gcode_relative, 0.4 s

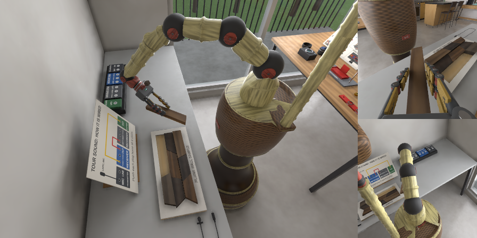R 494 -133 123, -66 52 -54, 60 80 2, 48. Base. Camera 544 640 960, -11 -63 -77, -98 17 0

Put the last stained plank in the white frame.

G91 G1 X14.9 Y70.3 Z-4.2 A0.1 B0.0 C-16.2 S38.9
